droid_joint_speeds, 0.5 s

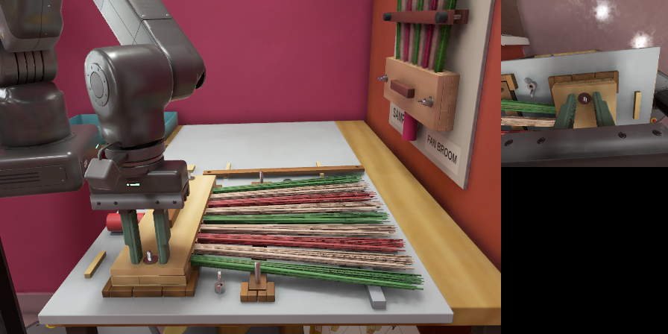R joints 53 55 79 0 46 48, 338 -478 63, 0 0 -100, -98 19 0, 26. Torso joints 508. Base. Camera 406 -969 349, 13 93 -34, 99 -15 -4

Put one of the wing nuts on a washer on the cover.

[-0.03, -0.12, 0.10, 0.00, 0.02, -0.11, 0.77, 0.000, 0.000, 0.000, 0.000]
